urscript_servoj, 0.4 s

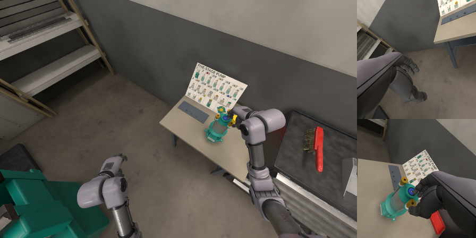R joints 12 22 126 20 -99 13, 483 -338 1077, 0 1 -100, 100 -1 0, 33, tips 15 23 125, 23 71 125, 5 71 125, -11 40 66, -27 38 59. L joints -15 -8 140 -7 -88 -9, 346 262 984, -1 6 -100, -100 2 1, 60, tips 15 -10 125, 24 -84 126, 5 -84 125, -14 -85 122, -36 -84 109. Torso joints 547. Base. Camera 225 -9 1643, 48 -7 -87, -14 -99 0
servoj([0.2145, 0.3787, 2.2017, 0.3466, -1.7303, 0.2316]) # right
rq_move(167) # right
set_thumb([0.015, 0.023, 0.125]) # right
set_index([0.023, 0.071, 0.125]) # right
set_middle([0.005, 0.071, 0.125]) # right
set_ring([-0.011, 0.040, 0.066]) # right
set_little([-0.027, 0.038, 0.059]) # right
servoj([-0.2606, -0.1335, 2.4437, -0.1161, -1.5424, -0.1508]) # left
rq_move(97) # left
set_thumb([0.015, -0.010, 0.125]) # left
set_index([0.024, -0.084, 0.126]) # left
set_middle([0.005, -0.084, 0.125]) # left
set_ring([-0.014, -0.085, 0.122]) # left
set_little([-0.036, -0.084, 0.109]) # left
set_torso([0.547])
set_base([0.000, 0.000, 0.0000])

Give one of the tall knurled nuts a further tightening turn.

servoj([0.2474, 0.4347, 2.1725, 0.5314, -1.7024, 0.0996]) # right
rq_move(168) # right
set_middle([0.005, 0.071, 0.126]) # right
set_ring([-0.012, 0.040, 0.065]) # right
set_little([-0.027, 0.037, 0.059]) # right
servoj([-0.2603, -0.1319, 2.4439, -0.1154, -1.5429, -0.1499]) # left
rq_move(96) # left
set_thumb([0.015, -0.009, 0.125]) # left
set_base([0.000, 0.000, -0.0003])
